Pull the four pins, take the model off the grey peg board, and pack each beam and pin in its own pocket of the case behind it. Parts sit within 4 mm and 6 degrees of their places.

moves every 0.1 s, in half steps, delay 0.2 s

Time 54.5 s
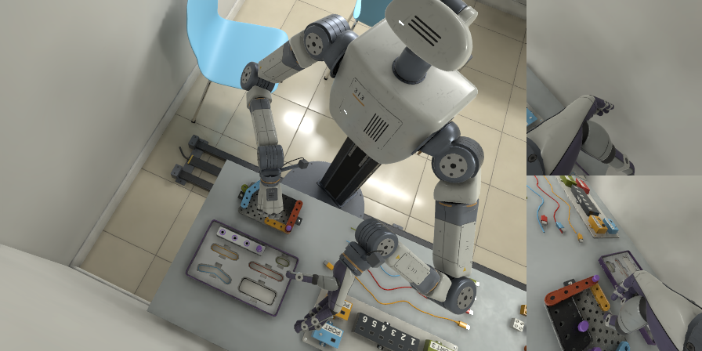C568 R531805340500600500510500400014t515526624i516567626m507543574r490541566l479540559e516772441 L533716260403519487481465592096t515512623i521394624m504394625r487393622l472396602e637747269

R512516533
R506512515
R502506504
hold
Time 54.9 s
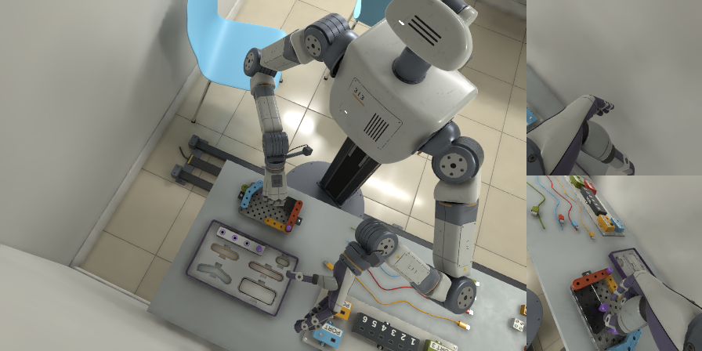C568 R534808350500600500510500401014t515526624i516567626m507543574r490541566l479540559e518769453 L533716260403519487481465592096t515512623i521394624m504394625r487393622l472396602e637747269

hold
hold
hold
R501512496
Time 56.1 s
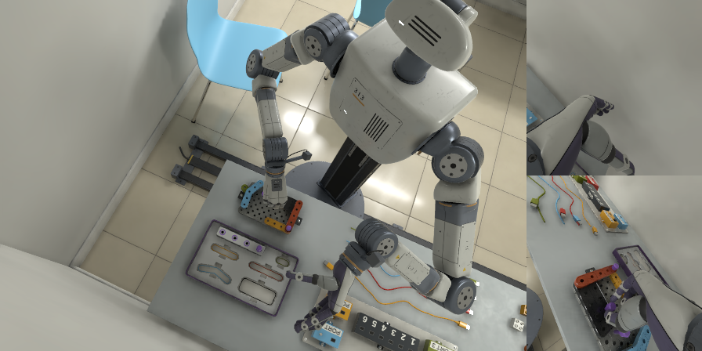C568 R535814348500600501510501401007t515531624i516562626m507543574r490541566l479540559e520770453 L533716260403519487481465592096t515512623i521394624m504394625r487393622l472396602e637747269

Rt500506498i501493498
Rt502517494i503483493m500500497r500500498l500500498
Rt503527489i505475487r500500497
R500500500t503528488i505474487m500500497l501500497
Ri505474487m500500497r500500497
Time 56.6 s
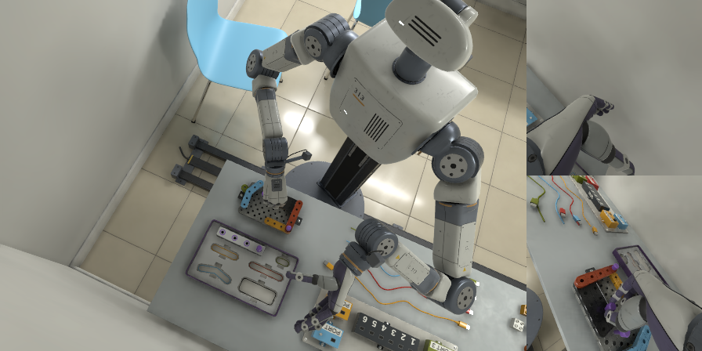C568 R535814348500600501510501401003t515532624i516558626m507543574r490541565l479540559e520770453 L533716260403519487481465592096t515512623i521394624m504394625r487393622l472396602e637747269

Rm500500497r500500497l501501498
R500496500t503527489m500500497l500500498
R500490500m500500497r500500497l500500498
R500484500
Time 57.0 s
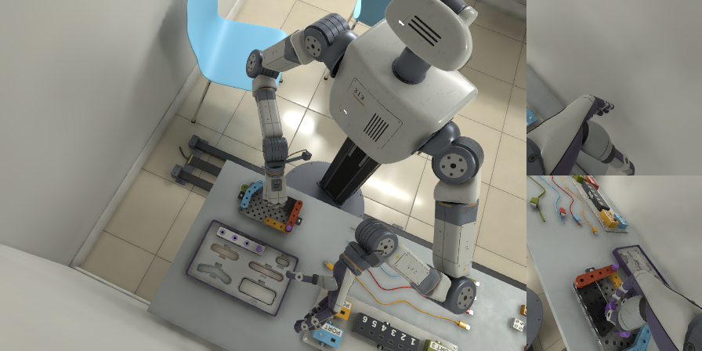C568 R535814348500600501510501401002t515534624i516558625m507544569r490540561l479540555e520770453 L533716260403519487481465592096t515512623i521394624m504394625r487393622l472396602e637747269

R501478498m500500497r500501497l500501498
R500474500
R500468500m500500497r500501498l500501498
R500458500
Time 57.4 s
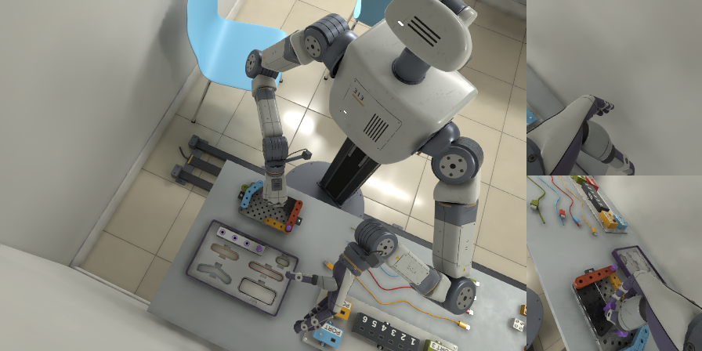C568 R535812348500600501510501401002t515534624i516558625m507544566r490541558l478541553e520770453 L533717260403519487481465592096t515512623i521394624m504394625r487393622l472396602e637747269

R500458500
R495470493m500501499r500501499l500501499
R487486481
R475494464
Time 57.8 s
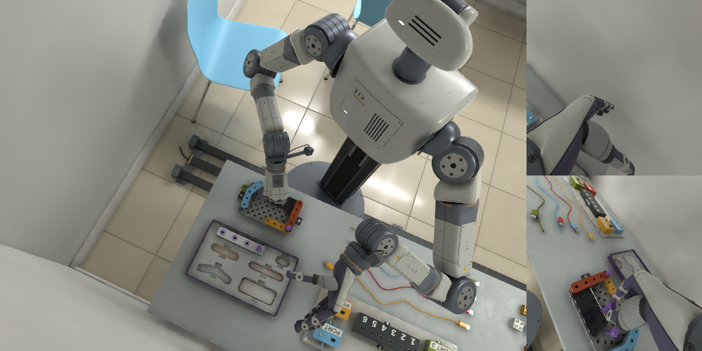C568 R534804348500600500510500401002t515534624i516558625m507544563r490541557l478541551e518770452 L533716260403519487481465592096t515512623i521394624m504394625r487393622l472396602e637747269

R463496448500502500500
R453496432
R443498419
R438498412
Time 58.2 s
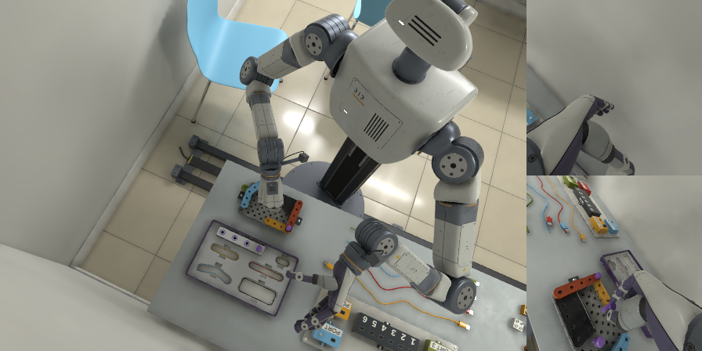C568 R529803340500600500509500400003t515534624i516558625m507545563r490542556l478542550e515770445 L533716260403519487481465592096t515512623i521394624m504394625r487393622l472396602e637747269

R438500412
R443504419
R449506429
R462508445
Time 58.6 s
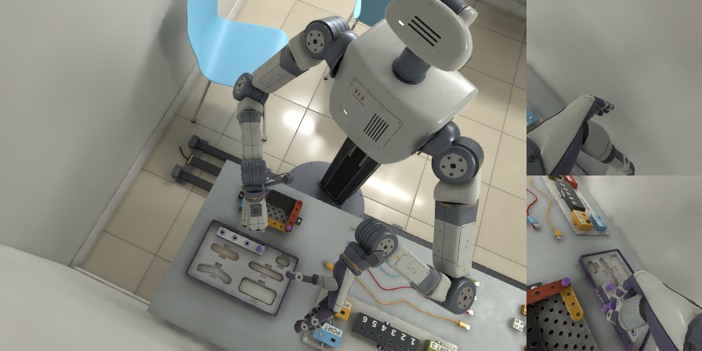C568 R518803324500600501509501400003t515534624i516558625m507545563r490542556l478542550e510770428 L533716260403519487481465592096t515512623i521394624m504394625r487393622l472396602e637747269

R474510463
R487510479497500500500
R494506492
hold
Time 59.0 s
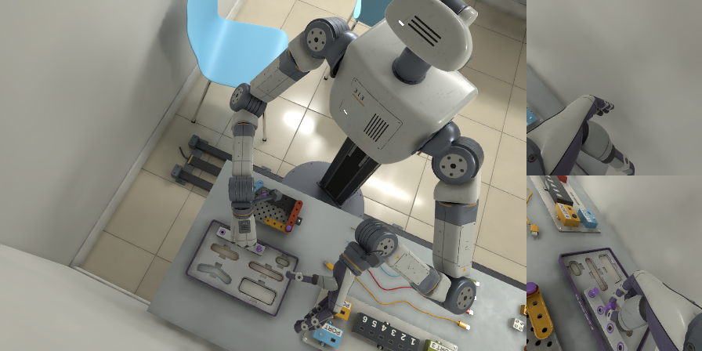C568 R509805312500600501509501400003t515534624i516558625m507545563r490542556l478542550e508768417 L533716260403519487481465592096t515512623i521394624m504394625r487393622l472396602e637747269

hold
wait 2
R502502501502500501500
R502504501504500501500t505527489r499501500
R501506498
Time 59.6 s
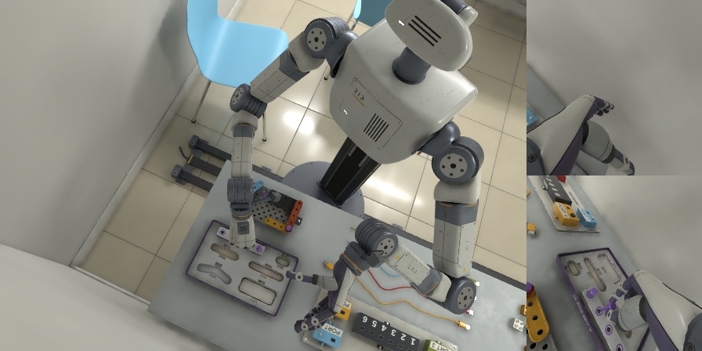C568 R509805311500600500509500400003t515534624i516558625m507545563r490542556l478542550e508768416 L533716260403519487481465592096t515512623i521394624m504394625r487393622l472396602e637747269

R501510498
R500512500
R500512500
R500512500
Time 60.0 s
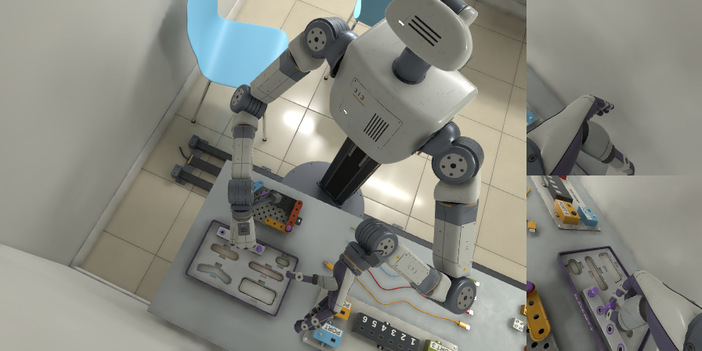C568 R509806311500600502509502400003t516534624i516558625m507545563r489543556l478542550e508768415 L533716260403519487481465592096t515512623i521394624m504394625r487393622l472396602e637747269

R500512500
R499512502
R500512500
R500514500
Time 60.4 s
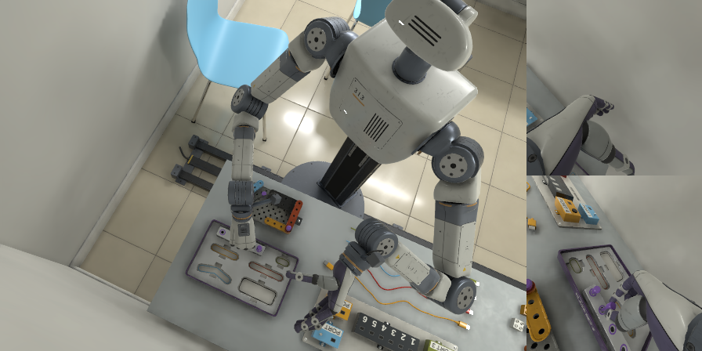C568 R509808311500600501509501400003t516534624i516558625m507545563r489543556l478542550e509769415 L533716260403519487481465592096t515512623i521394624m504394625r487393622l472396602e637747269

R500512500
R500512500
R500512500t503525490i504476489
R500508500t501512496i501489496
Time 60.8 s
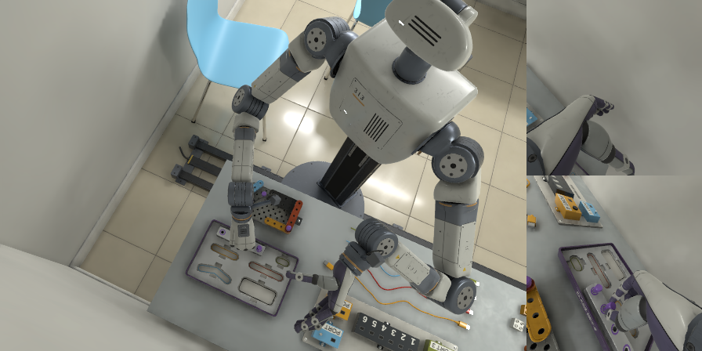C568 R509811311500600501509501400003t516534624i516558625m507545563r489543556l478542550e509769416 L533716260403519487481465592096t515512623i521394624m504394625r487393622l472396602e637747269

R500504500t500499500i500501500
Rt500497500i500502500
Rt500495500i500504500
Rt500494500i500507500m500500502r500499502l500499501
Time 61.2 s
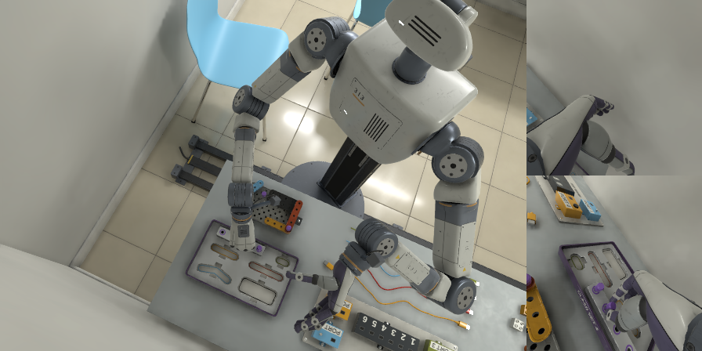C568 R509813311500600501509501400004t516533624i516559626m507545563r489543556l478542550e510770416 L533716260403519487481465592096t515512623i521394624m504394625r487393622l472396602e637747269

Rt500496500m500499507r500498506l501498505
Ri499504500m500500505r500499505l501498504
Ri499501500m499500506l501498506
Rm499500505r500500502
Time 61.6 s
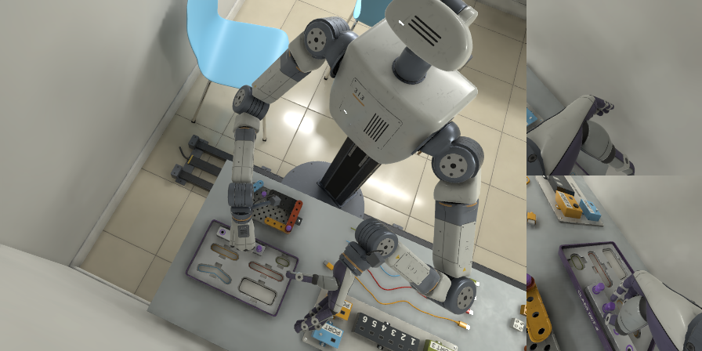C568 R509813311500600501509501400012t515527624i516565626m507545564r490542557l478541551e510770416 L533716260403519487481465592096t515512623i521394624m504394625r487393622l472396602e637747269

Rm500499504r500500502l501500504
Rm500500503r500500502
Rm500500502r500500502
hold
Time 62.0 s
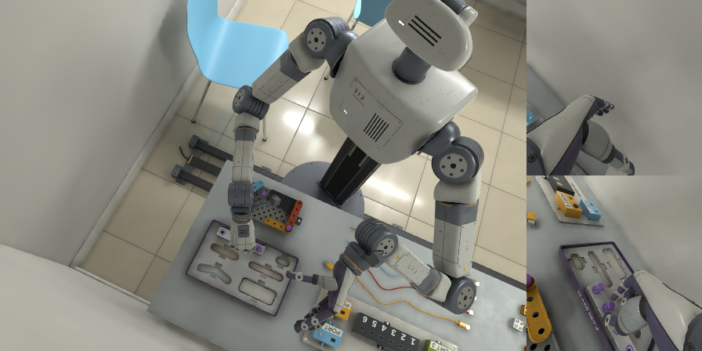C568 R509813311500600501509501400014t515526624i515567626m506544572r490541563l479539558e510770416 L533716260403519487481465592096t515512623i521394624m504394625r487393622l472396602e637747269

hold
R502490501r500499501
R506478502
R519472508
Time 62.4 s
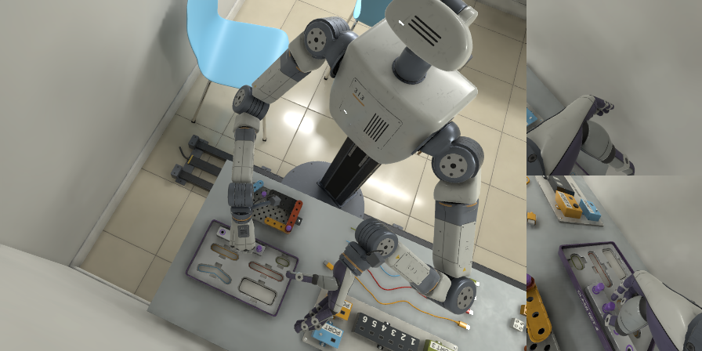C568 R509813311500600501509501400014t515526624i515567626m506543574r490541565l479539559e510770416 L533716260403519487481465592096t515512623i521394624m504394625r487393622l472396602e637747269

R538478516r500500501
R562482526
R583486532
R594492537498498499500
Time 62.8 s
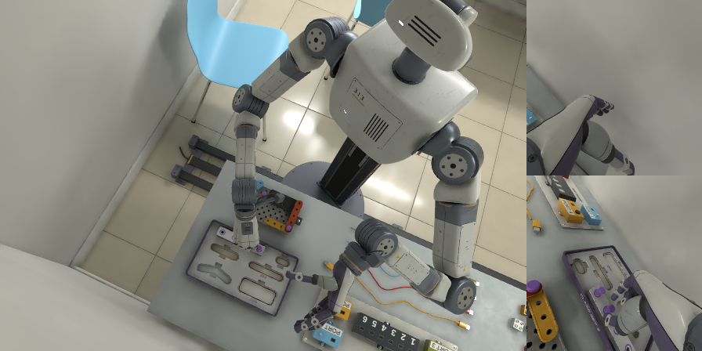C568 R511809312500600501509501400014t515526624i515567626m506543574r490540565l479539559e510770417 L533716260403519487481465592096t515512623i521394624m504394625r487393622l472396602e637747269

R599496538
R590500536
R575504529
R555508522
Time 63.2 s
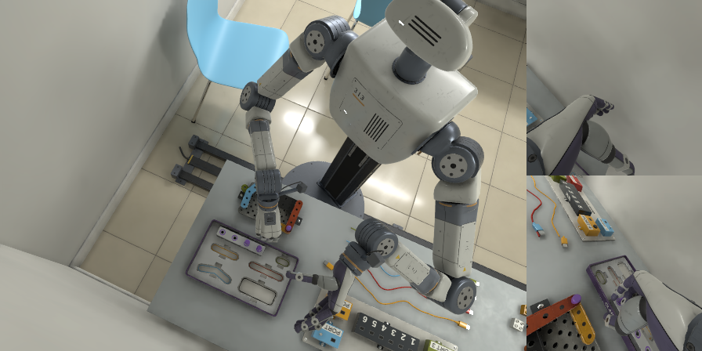C568 R531806320500600501510501401014t515526624i515567626m506543574r490541566l479539560e516774423 L533716260403519487481465592096t515512623i521394624m504394625r487393622l472396602e637747269

R535510514
R518506507
hold
hold
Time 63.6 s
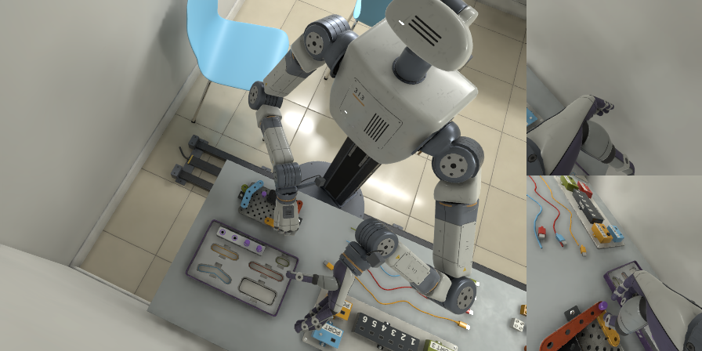C568 R543808325500600501510501401014t515526624i515567626m506543574r490541566l479539560e523777427 L533716260403519487481465592096t515512623i521394624m504394625r487393622l472396602e637747269

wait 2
R498512496
R499524492
R501528493
R502524494497500500500t499504501i500494500
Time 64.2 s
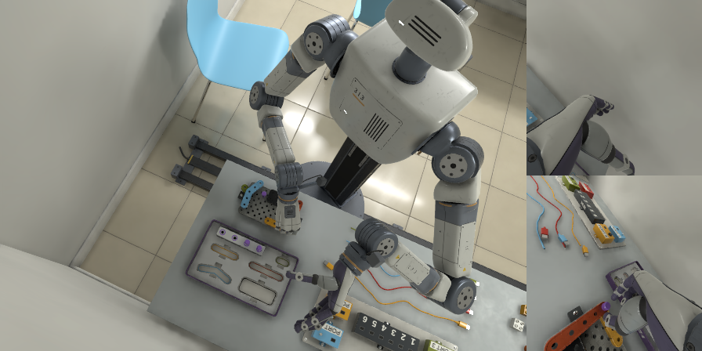C568 R544808325500600501510501401014t515526624i515567626m506543574r490541566l479539560e523777427 L533716260403519487481465592096t515512623i521394624m504394625r487393622l472396602e637747269

R501518498
R501512498t500505500i501494500
R500506500t500506500i501494500
Rt500506500i500494500
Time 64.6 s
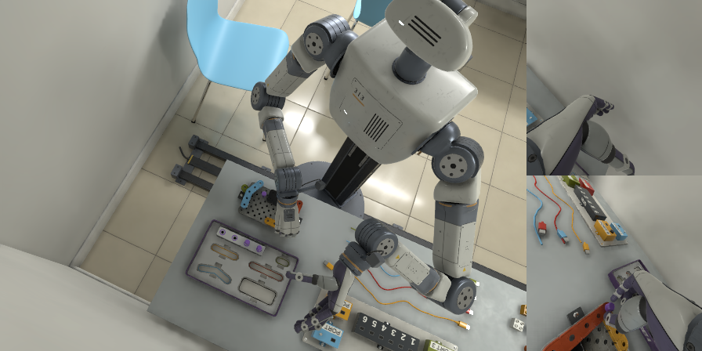C568 R544813323500600500510500401011t515528625i515564626m506543574r490541566l479539560e524778427 L533716260403519487481465592096t515512623i521394624m504394625r487393622l472396602e637747269

Rt500506500i500495500
Rt501507497i501492497
Rt502518493i503482492m500500497r500500497l500500498
Rt503527488i505474487
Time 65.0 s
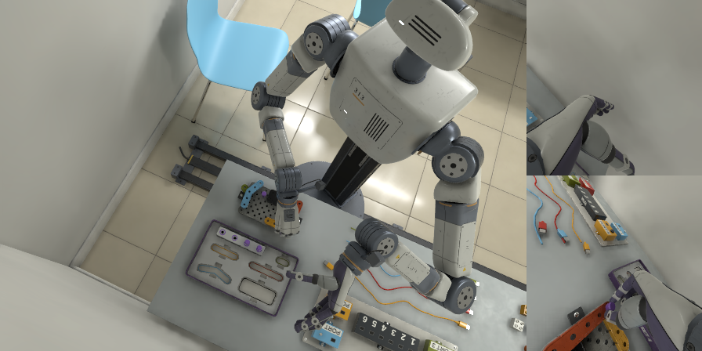C568 R544814323500600500510500401004t514532626i515559627m506544574r490541566l479539560e524778427 L533716260403519487481465592096t515512623i521394624m504394625r487393622l472396602e637747269

Rt503529488i505473487m500500497r500500497l501500497
Ri505473487m500500497r500500497
Rm500500497l501500498
Rm500500497r500500497l500500498
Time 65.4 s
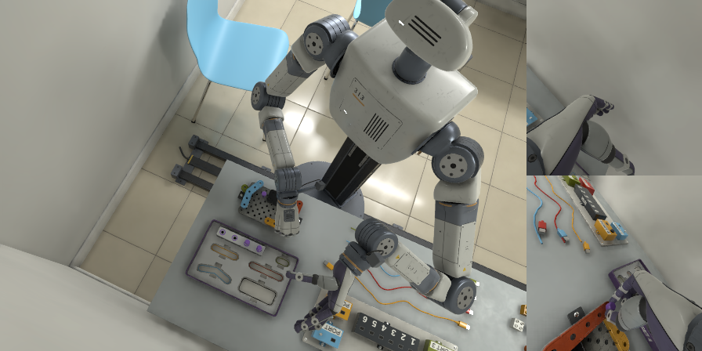C568 R544814323500600500510500401002t515533624i516557625m506544571r490540563l479540557e524778427 L533716260403519487481465592096t515512623i521394624m504394625r487393622l472396602e637747269

R500496500
R500490500m500500497r500501497l500500498
R500484500
R500478500500500500500t504528488m500500497r500501497l500501498
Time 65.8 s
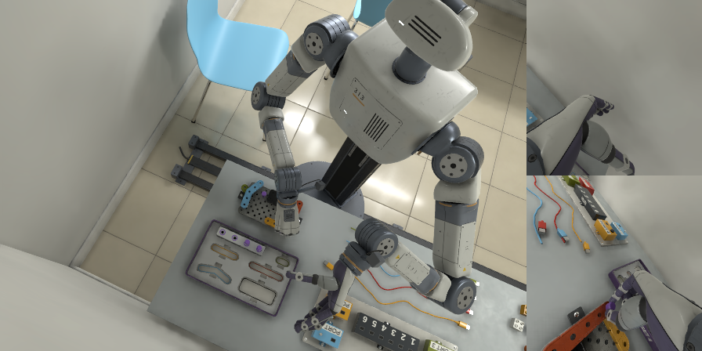C568 R544814324500600500510500400002t515533624i517558626m506544568r490540560l479540555e524778427 L533716260403519487481465592096t515512623i521394624m504394625r487393622l472396602e637747269

R500470500
R500464500m500501498r500501498l500501498
R500456500
R499460502
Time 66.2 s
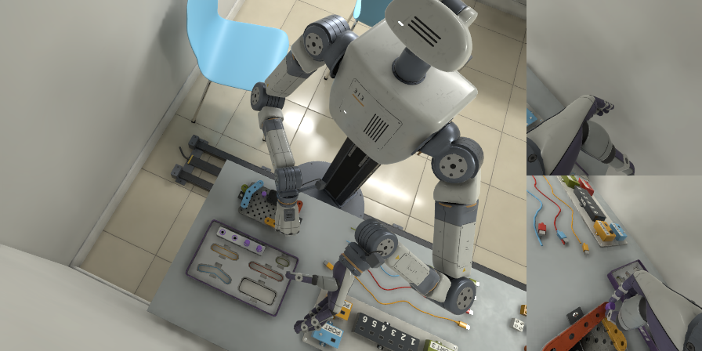C568 R544812324500600500510500400002t514533624i517558626m506544565r490541557l478540553e524778427 L533717260403519487481465592096t515512623i521394624m504394625r487393622l472396602e637747269

R487476497
R471490494
R450496492
R428494490
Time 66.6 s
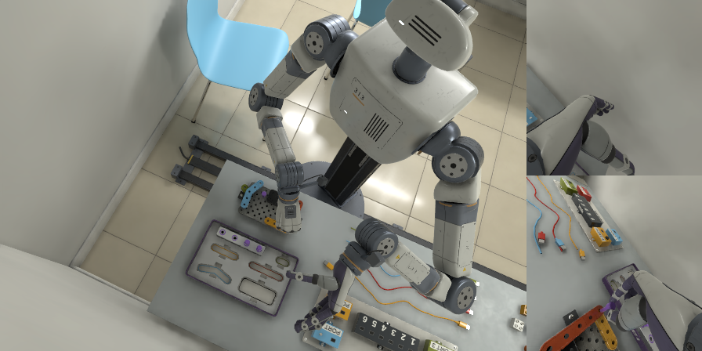C568 R543804324500600500510500401003t514534624i517558626m506545564r490542556l478541551e522777425 L533716260403519487481465592096t515512623i521394624m504394625r487393622l472396602e637747269

R411496486
R399496484
R395500483
R393502481
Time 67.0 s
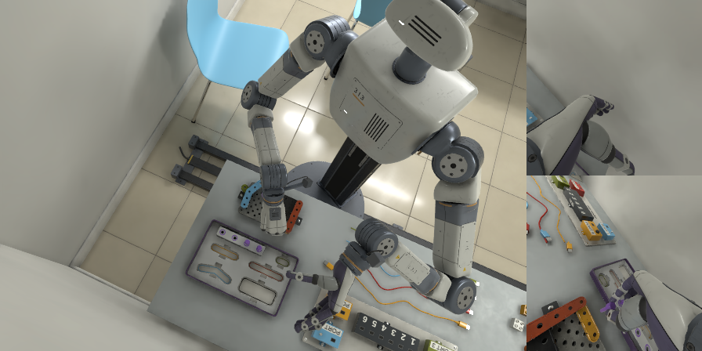C568 R529803321500600500510500401003t514534624i517558626m506545564r490542556l478541551e515773424 L533716260403519487481465592096t515512623i521394624m504394625r487393622l472396602e637747269

R403506485
R416508488
R440512491t506527488m500500499r499501500l500501500
R460512492
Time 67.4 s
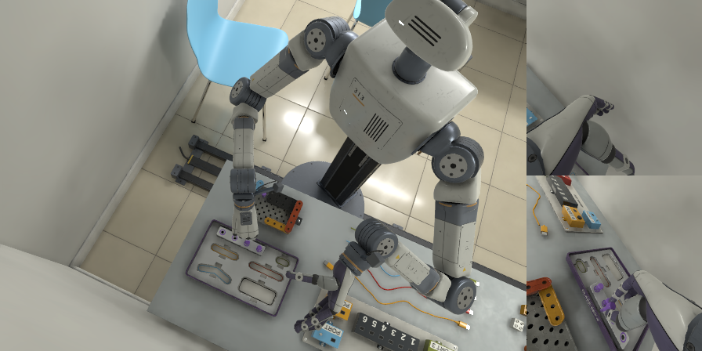C568 R508803318500600500510500401003t514534624i517558626m506545564r490542556l478541551e507768422 L533716260403519487481465592096t515512623i521394624m504394625r487393622l472396602e637747269

R480510496
R491504498500502503500
R500500500
R503500500500500500500
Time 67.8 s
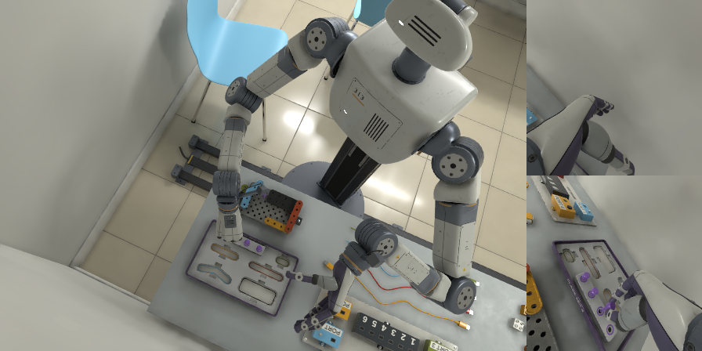C568 R499805316501600500510500401003t515534624i517558626m506545563r489543556l478542551e504766420 L533716260403519487481465592096t515512623i521394624m504394625r487393622l472396602e637747269

hold
R500500500
hold
hold
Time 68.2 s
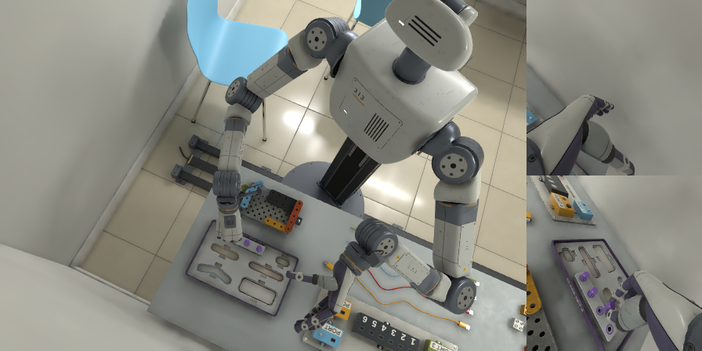C568 R499805316500600500510500400003t515534624i517558626m506545563r489543556l478542551e504766420 L533716260403519487481465592096t515512623i521394624m504394625r487393622l472396602e637747269

hold
R498502499497500500500
R497506500496500499500
R497510500
R500510500
R501510498
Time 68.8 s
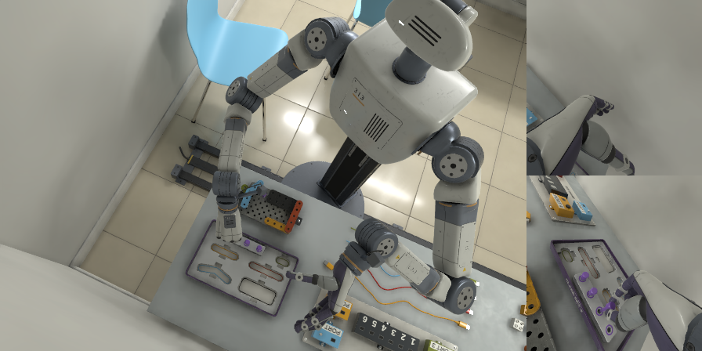C568 R498806316500600499510499400003t515534624i517558626m506545563r489543556l478542551e504766421 L533716260403519487481465592096t515512623i521394624m504394625r487393622l472396602e637747269

R500512500
R500514500
R500514500
R500512500
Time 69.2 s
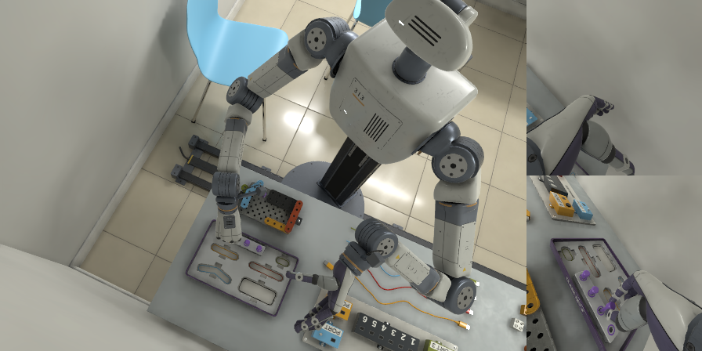C568 R498808316500600498510498400003t515534624i517558626m506545563r489543556l478542551e505767421 L533716260403519487481465592096t515512623i521394624m504394625r487393622l472396602e637747269

R500512500
R500512500
R500512500
R500512500t505526490i504473487
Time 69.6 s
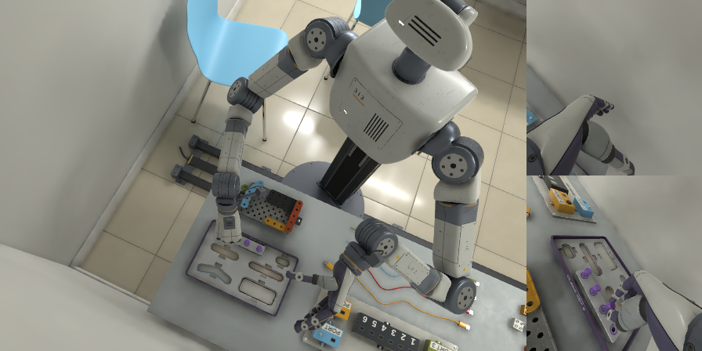C568 R498811316500600498510498400003t515534624i517558626m506545563r489543556l478542551e506767421 L533716260403519487481465592096t515512623i521394624m504394625r487393622l472396602e637747269

Rt502513496i501487495
R500504500t500499500i500501500
Rt500498500i500502500
Rt500496500i500504500
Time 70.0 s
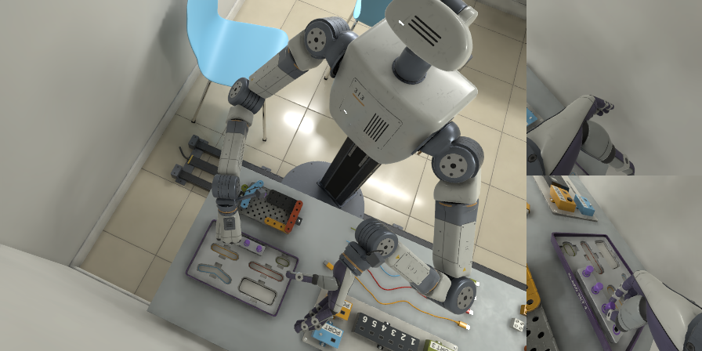C568 R498813316500600498510498400003t515533624i516558626m506545563r489543556l478542551e506768421 L533716260403519487481465592096t515512623i521394624m504394625r487393622l472396602e637747269

Rt500493500i499508500m500499503r500499502l500499502
Rm500500504r501497504
Rt500498500i499504500m500499508r500498506l501498505
Rr500499504l501499504
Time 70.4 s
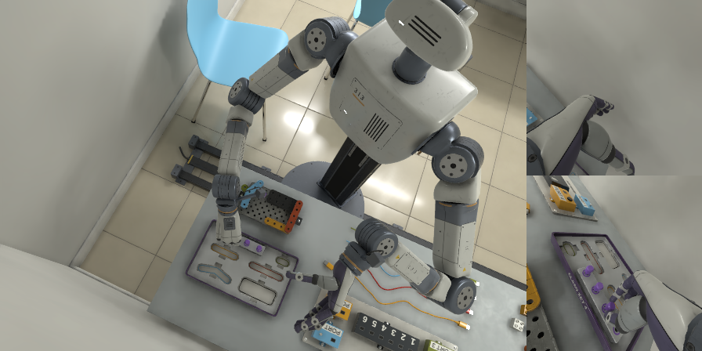C568 R498813316500600498510498400008t515530624i516561626m506545563r489543556l478542551e506768421 L533716260403519487481465592096t515512623i521394624m504394625r487393622l472396602e637747269

Rm500501504l500500503
Rm500500502r500500502l500500502
Rm500500502
Rm500499503r500500502
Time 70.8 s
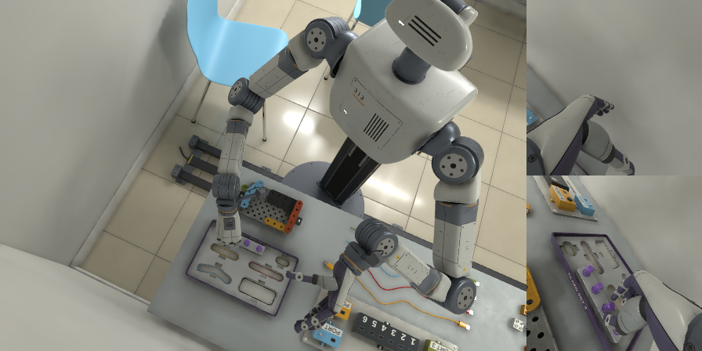C568 R498813316500600498510498400014t515526624i515567626m506544571r490540562l478540556e506768421 L533716260403519487481465592096t515512623i521394624m504394625r487393622l472396602e637747269

Rr500500502l501500501
Rr500500502
hold
R502492501l500499501
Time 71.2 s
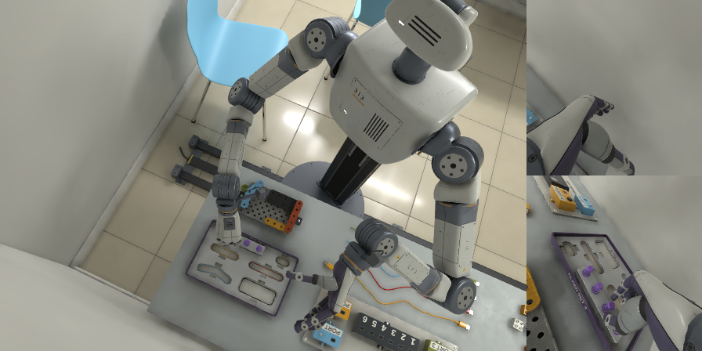C568 R498813316500600498510498400014t515526624i515567626m507543573r490540564l478540558e506768421 L533716260403519487481465592096t515512623i521394624m504394625r487393622l472396602e637747269

R502482501
R507474511
R515472526
R529474547
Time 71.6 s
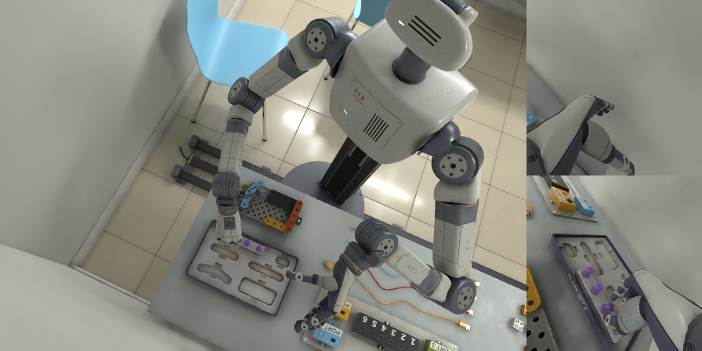C568 R498811316500600498510498400014t515526624i515567626m507543574r490540566l478539559e506767421 L533716260403519487481465592096t515512623i521394624m504394625r487393622l472396602e637747269

R540478564
R550484578
R555490587
R556496589
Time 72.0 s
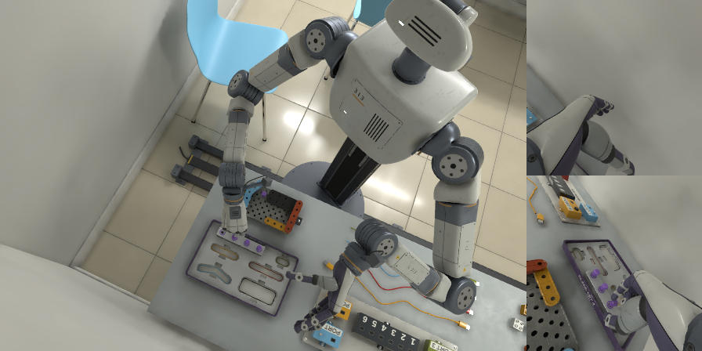C568 R504806324500600498510498400014t515526624i515567626m507543574r490540566l478539559e506767430 L533716260403519487481465592096t515512623i521394624m504394625r487393622l472396602e637747269

R555502587503498500500
R551506579
R545510571
R533514554
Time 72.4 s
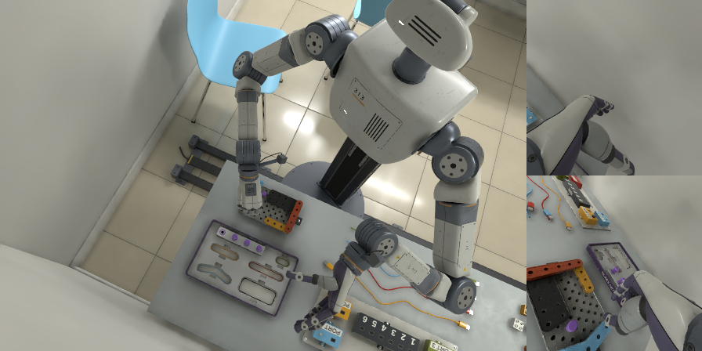C568 R514805340500600498510498400014t515526624i515567626m507543574r490540566l478539559e510766448 L533716260403519487481465592096t515512623i521394624m504394625r487393622l472396602e637747269

R522518536
R512514517
R505508507
hold
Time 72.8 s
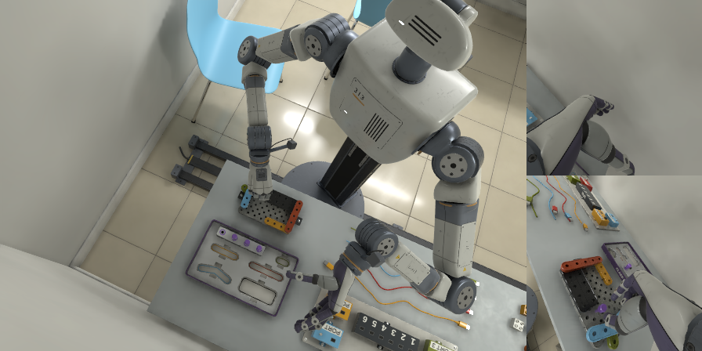C568 R522807354500600499510499401014t515526624i515567626m507543574r490540566l478539559e513763460 L533716260403519487481465592096t515512623i521394624m504394625r487393622l472396602e637747269

hold
R498500499
hold
hold
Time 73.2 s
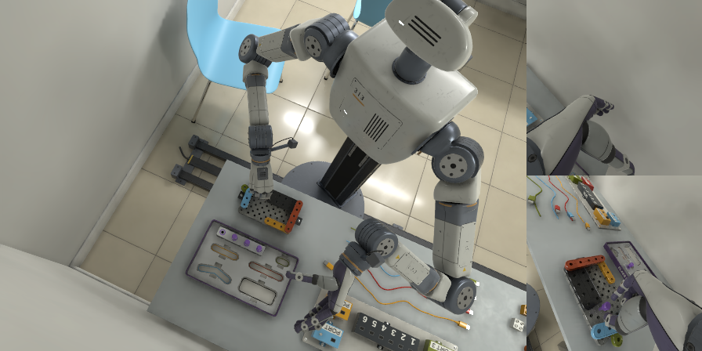C568 R523808355500600499510499401014t515526624i515567626m507543574r490540566l478539559e514763461 L533716260403519487481465592096t515512623i521394624m504394625r487393622l472396602e637747269

hold
R501510496502502501500
R502522491503502500500
R502526491
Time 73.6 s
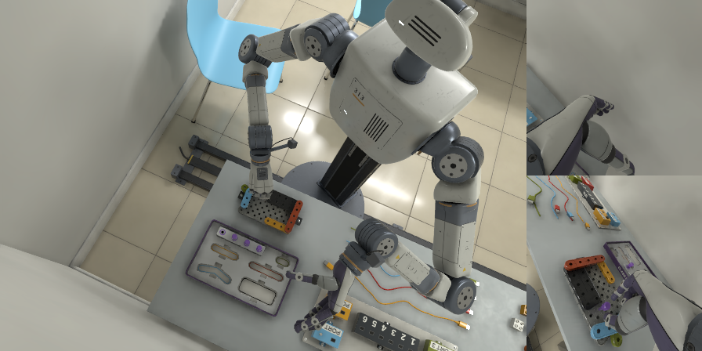C568 R523808355500600499510499401014t515526624i515567626m507543574r490540566l478539559e514763461 L533716260403519487481465592096t515512623i521394624m504394625r487393622l472396602e637747269

R501522493t500505500i500493500
R500514497
R500510500i501493499
Rt500504500i501493499
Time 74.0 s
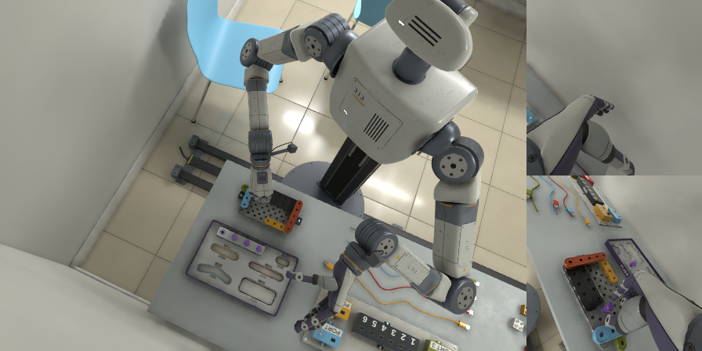C568 R523813353500600500509500400012t515527624i515566626m507543574r490540566l478539559e515765459 L533716260403519487481465592096t515512623i521394624m504394625r487393622l472396602e637747269

Rt500499500i501494500
Rt500504499i500495499
Rt501515495i502486494m500500498r500501498l501501498
Rt503526490i505477488m500500497r500500497
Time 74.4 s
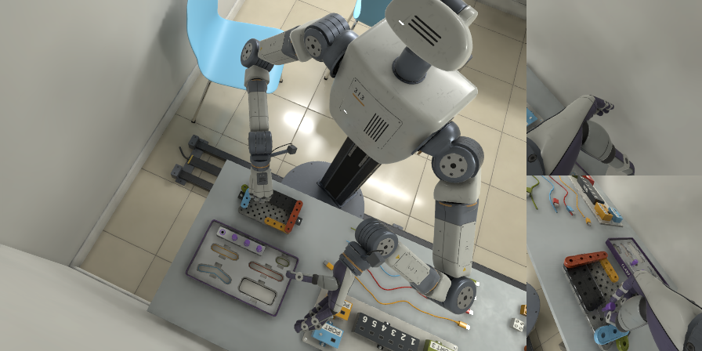C568 R523814353500600500509500400005t515531624i516559626m507543574r490540566l478539559e516765459 L533716260403519487481465592096t515512623i521394624m504394625r487393622l472396602e637747269

Rt503527489i505475487m500500497r500500497l501501497
R500500500t503527489i505475488m500500497r500500497
Rm500500497r500500497l500500498
Rm500500497r500500497l500500498
